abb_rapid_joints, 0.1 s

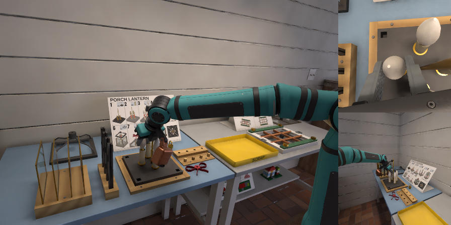R joints -28 1 103 -23 48 -136, 716 269 151, 55 -4 -83, -9 -100 -1, 31. Base. Camera 78 728 555, 69 -65 -31, -67 -74 7
MoveAbsJ [-27.6,1.1,103.5,-23.0,48.4,-135.8], vmax, fine, tool0;
g_MoveTo 30.9;
Set_base [0.0,0.0,0.0];

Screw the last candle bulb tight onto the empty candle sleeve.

MoveAbsJ [-31.0,4.7,99.4,-32.7,61.6,-107.5], vmax, fine, tool0;
g_MoveTo 27.0;
Set_base [-0.1,-0.1,0.0];
